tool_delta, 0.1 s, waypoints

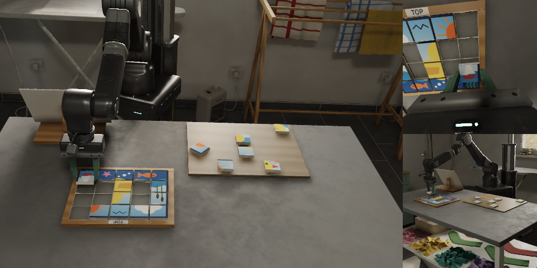R -272 803 987, 1 100 1, -100 1 -6, 47. Base. Camera 862, 4 55 84, 100 -6 0

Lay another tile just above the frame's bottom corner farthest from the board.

R500502501500500500496 B500500500
